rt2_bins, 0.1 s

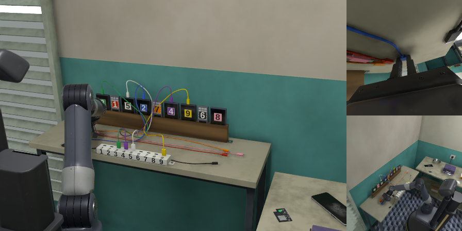R 560 321 866, 21 67 -71, -95 30 0, 15. Base. Camera -868 -686 1639, 87 32 -38, 34 -94 -2

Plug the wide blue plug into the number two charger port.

0 128 128 133 128 128 128 255 128 128 128
